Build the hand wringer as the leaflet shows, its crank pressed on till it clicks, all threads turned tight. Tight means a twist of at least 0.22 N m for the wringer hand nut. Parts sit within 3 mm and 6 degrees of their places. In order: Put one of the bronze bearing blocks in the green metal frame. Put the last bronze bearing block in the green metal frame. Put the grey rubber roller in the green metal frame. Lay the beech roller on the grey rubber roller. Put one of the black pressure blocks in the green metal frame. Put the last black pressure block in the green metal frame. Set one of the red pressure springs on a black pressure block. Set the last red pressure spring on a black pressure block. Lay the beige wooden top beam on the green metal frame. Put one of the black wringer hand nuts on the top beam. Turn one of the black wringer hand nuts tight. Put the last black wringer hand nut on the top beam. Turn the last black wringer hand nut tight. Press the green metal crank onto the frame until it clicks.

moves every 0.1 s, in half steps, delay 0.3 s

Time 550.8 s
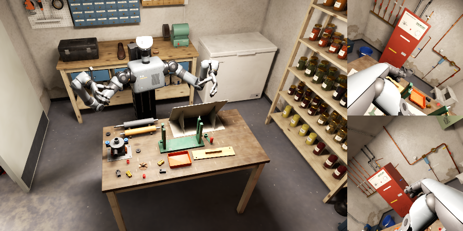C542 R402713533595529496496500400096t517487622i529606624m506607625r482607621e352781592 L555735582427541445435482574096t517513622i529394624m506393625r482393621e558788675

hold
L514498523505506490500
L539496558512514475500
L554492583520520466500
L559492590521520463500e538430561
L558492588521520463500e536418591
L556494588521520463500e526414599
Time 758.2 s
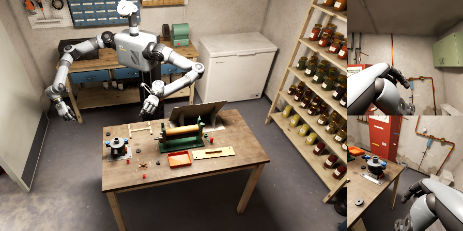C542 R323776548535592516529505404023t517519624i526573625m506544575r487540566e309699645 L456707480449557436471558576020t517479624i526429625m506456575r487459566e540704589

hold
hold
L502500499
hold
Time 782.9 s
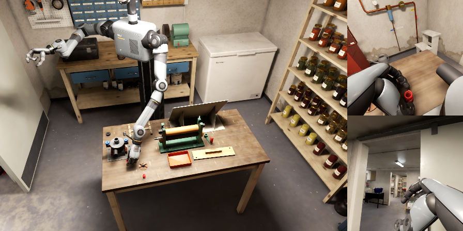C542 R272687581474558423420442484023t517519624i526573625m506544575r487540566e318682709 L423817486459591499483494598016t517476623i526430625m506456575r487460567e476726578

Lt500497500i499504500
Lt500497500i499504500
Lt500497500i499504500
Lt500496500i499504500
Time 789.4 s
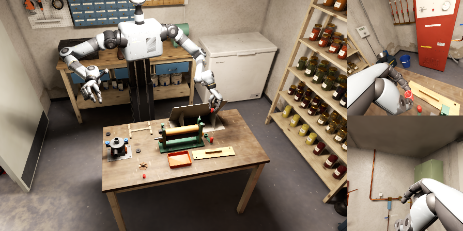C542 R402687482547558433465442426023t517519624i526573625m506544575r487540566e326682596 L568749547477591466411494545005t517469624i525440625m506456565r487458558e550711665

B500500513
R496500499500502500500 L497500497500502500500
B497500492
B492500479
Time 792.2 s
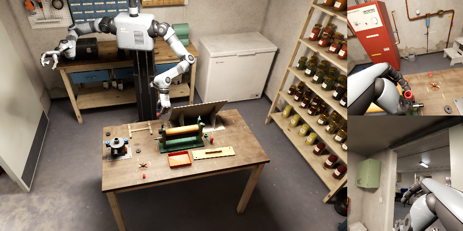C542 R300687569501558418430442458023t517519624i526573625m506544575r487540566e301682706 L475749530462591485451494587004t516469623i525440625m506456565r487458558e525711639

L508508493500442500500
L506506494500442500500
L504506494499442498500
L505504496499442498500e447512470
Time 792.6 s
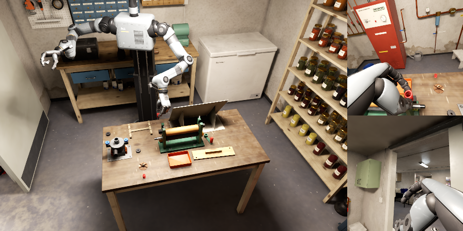C542 R300687570501558418430442459023t517519624i526573625m506544575r487540566e301682706 L476749530465591479437493578004t516469623i525440625m506456565r487458558e522714639

L505506496500442500500
L506506494502442499500
L506508492502442499500
L506506492499442498500
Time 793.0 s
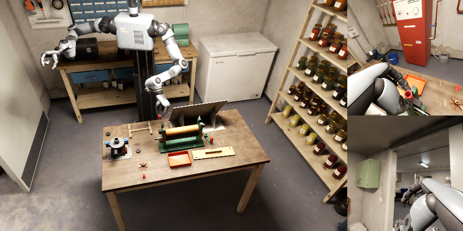C542 R300687569501558418430442459023t517519624i526573625m506544575r487540566e301682706 L477750528476591466411493545004t516469623i525440625m506456565r487458558e511718634

L504506492499442498500
L504506492502442499500e440480455
L506510492502446499500
L506516494500452500500
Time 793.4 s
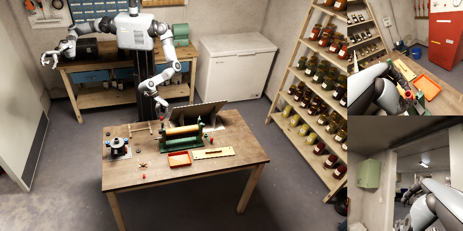C542 R300687569501558418430442459023t517519624i526573625m506544575r487540566e301682706 L479752526493591460400493503004t516469623i525440625m506456565r487458558e498719627

L503530497500466500500
L501538497500482500500
L502528499
L503510501500498500500
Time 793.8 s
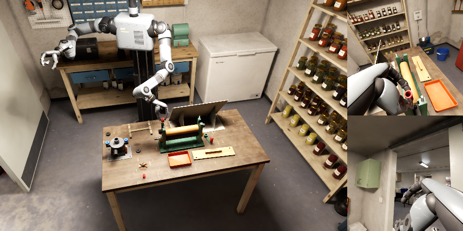C542 R300687569501558418430442459023t517519624i526573625m506544575r487540566e301682706 L481754525509592461407493464004t516469623i525440625m506456565r487458558e485715618

hold
hold
L498510494496502501500
L499522490493500505500
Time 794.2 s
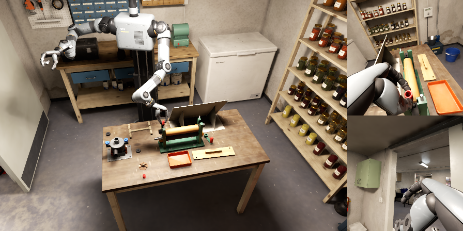C542 R300687569501558418430442459023t517519624i526573625m506544575r487540566e301682706 L481760524512592462411493456004t516469623i525440625m506456565r487458558e481713616

L500528494495500504500
L501528497
L500526500
L501522502
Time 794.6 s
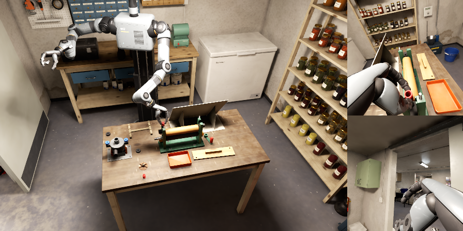C542 R300687569501558418430442459023t517519624i526573625m506544575r487540566e301682706 L481762523511591459411491456004t516469623i525440625m506456565r487458558e481713617

L500520500
L501518502
L498510501
hold
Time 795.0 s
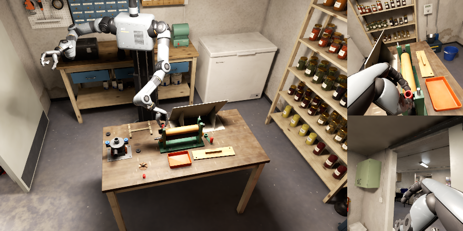C542 R300687569501558418430442459023t517519624i526573625m506544575r487540566e301682706 L481768523510590459411490456004t516469623i525440625m506456565r487458558e479714617

hold
hold
L500504500
L500508500
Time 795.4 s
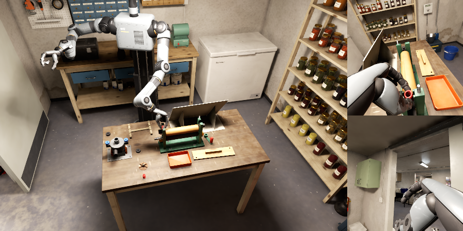C542 R300687569501558418430442459023t517519624i526573625m506544575r487540566e301682706 L481770523510590459411490456004t516469623i525440625m506456565r487458558e479714617

L500506500
hold
hold
hold
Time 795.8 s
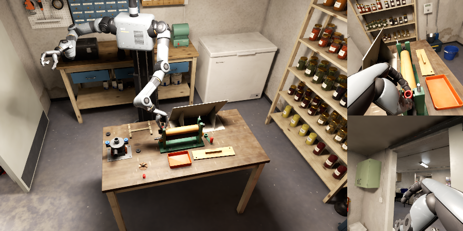C542 R300687569501558418430442459023t517519624i526573625m506544575r487540566e301682706 L481771523510590459411490456004t516469623i525440625m506456565r487458558e478714617

hold
L500504500
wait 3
Lt502495499i500505498
Lt501498500i500502500
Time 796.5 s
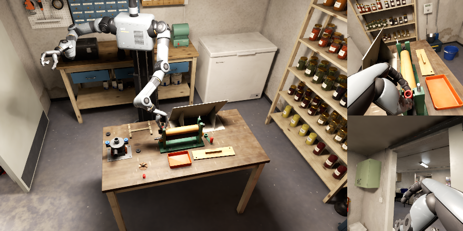C542 R300687570501558418430442459023t517519624i526573625m506544575r487540566e301682706 L481771523510590458411490456004t516469623i525440625m506456565r487458558e478713617

Lt500501500i500499500
Lt500501500i500499500
Lt500502500i500498500
Lt500502500i500498500
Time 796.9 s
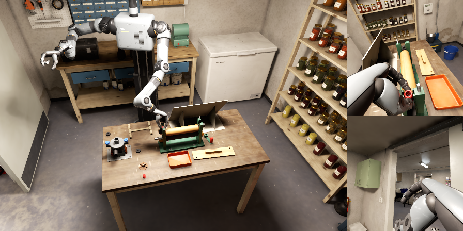C542 R300687570501558418430442459023t517519624i526573625m506544575r487540566e301682706 L481771523510590458411490456005t517469623i525439625m506456565r487458558e478714617

Lt500506500i501494500m500500502r500500501
Lt500507500i501492500m500501505r500501504
Lm500501507r500501505
Lm500500506r500501505
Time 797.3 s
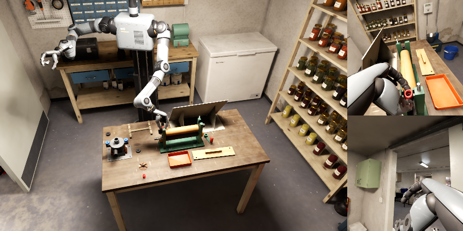C542 R300687569501558418430442459023t517519624i526573625m506544575r487540566e301682706 L481772523510590459411490456008t516471624i525437625m506456565r487458558e478714617

Lm500499505r500501504
Lr500500503
L502494499r500500502
L502472499m500500501
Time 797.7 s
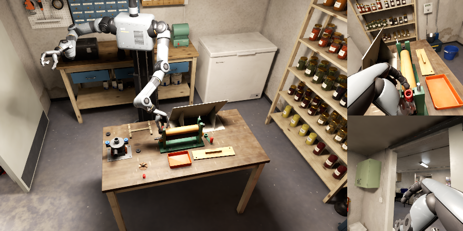C542 R300687569501558418430442459023t517519624i526573625m506544575r487540566e301682706 L481772523510590459411490456018t516478623i526430625m506457572r487459564e478714617

L501450502r500500501
L499438503
L501440502
L502462499
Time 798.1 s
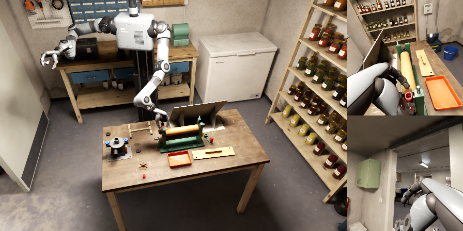C542 R300687569501558418430442459023t517519624i526573625m506544575r487540566e301682706 L481768523510590458411490456019t516478623i526429625m506456574r487460566e479714617

L500488500
hold
hold
hold
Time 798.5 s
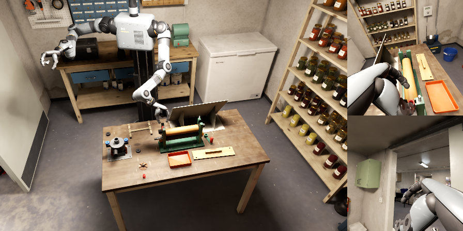C542 R300687570501558418430442459023t517519624i526573625m506544575r487540566e301682706 L481758523510590458411490456019t516478623i526429625m506456575r487460567e481714617

L500456500e513492493
L500420500e518486490
L500436500
hold
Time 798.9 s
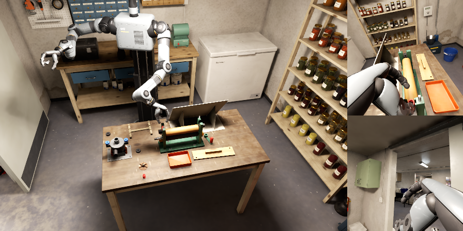C542 R300687569501558418430442459023t517519624i526573625m506544575r487540566e301682706 L481757523510591459411490456019t516478623i526429625m506456575r487460567e481714617

hold
L499500498
hold
hold
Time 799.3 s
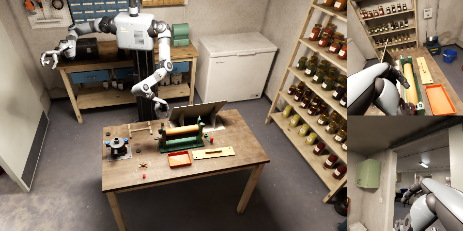C542 R300687570501558418430442459023t517519624i526573625m506544575r487540566e301682706 L481747523510590459411490456019t516478623i526429625m506456575r487460567e484712616

hold
L500498500
hold
hold
hold
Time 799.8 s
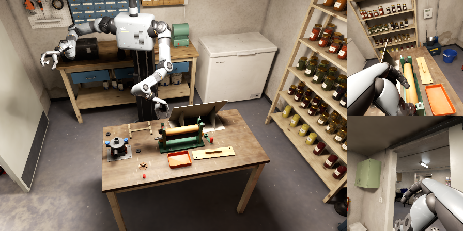C542 R300687569501558418430442459023t517519624i526573625m506544575r487540566e301682706 L481747523510590459411490456019t516478623i526429625m506456575r487460567e484712615

B500500504
B500500516
B500500533
R505500496 L504500501 B500500551
L508502499 B500500562
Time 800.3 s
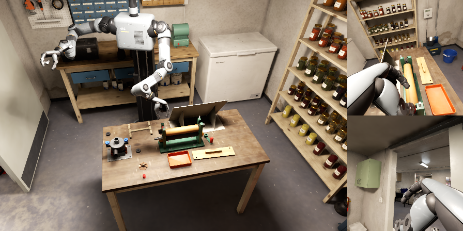C542 R300687569501558418430442458023t517519624i526573625m506544575r487540566e301682706 L481747523510590459411490456019t516478623i526429625m506456575r487460567e484712615

B500500569
R506498500 L504502501 B500500570
B500500567
B500500558
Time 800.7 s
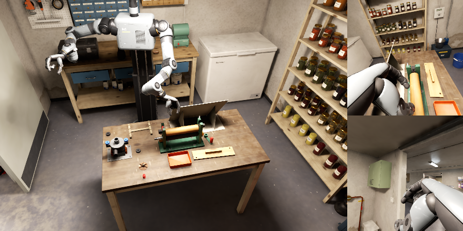C542 R318687554512557419436442450023t517519624i526573625m506544575r487540566e301682689 L503746532516590460417490445019t516478623i526429625m506456575r487460567e494712624

B500500545
R496500501 B500500530
L497498499 B500500514
R492500501 L495498498 B504500508
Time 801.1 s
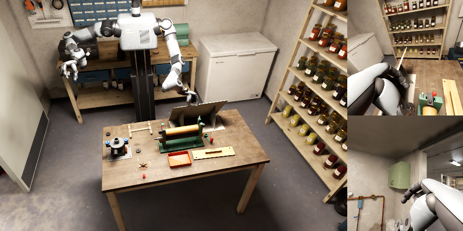C542 R350687535527558423447442438023t517519624i526573625m506544575r487540566e305682664 L536747550523590464430490430019t516478623i526429625m506456575r487460567e508712638

B511500514
L497500497 B520501529
R507504491 L504506494 B528501543
L513510493 B535502554
